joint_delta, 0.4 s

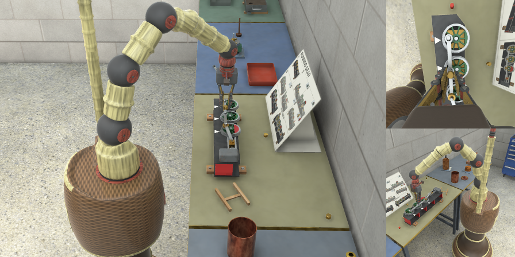R joints -34 17 23 91 0 49 -46, 517 330 167, 0 0 -100, 99 -17 0, 18. Torso joints 234. Base. Camera 136 -1421 1345, 11 80 -59, 99 -14 -1

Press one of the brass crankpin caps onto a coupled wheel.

R500503503501501492499490 B500500500
